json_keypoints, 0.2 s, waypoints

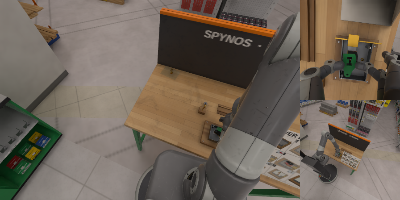R 419 -165 925, 3 -13 -99, -100 2 -3, 27, tips 0 -27 158, 30 100 173, 0 23 160, -30 100 173. Base. Head 17 58. Camera 6 177 1735, 51 16 -84, 29 -96 0
{"arm": {"points": [415.6, -149.5, 1044.0, 442.3, -166.1, 925.8, 395.2, -164.9, 924.4], "thumb": [0.0, -27.0, 158.2], "index": [30.3, 99.8, 173.3], "middle": [0.0, 23.5, 160.1], "ring": [-30.3, 100.4, 173.3]}, "base": [0.0, 0.0, 0.000], "head": [0.297, 1.004]}

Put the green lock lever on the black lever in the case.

{"arm": {"points": [412.0, -148.0, 1030.3, 427.1, -165.2, 911.3, 394.2, -162.3, 911.3], "thumb": [0.0, -24.0, 157.0], "middle": [0.0, 18.5, 158.0], "ring": [-30.3, 100.1, 173.5]}}
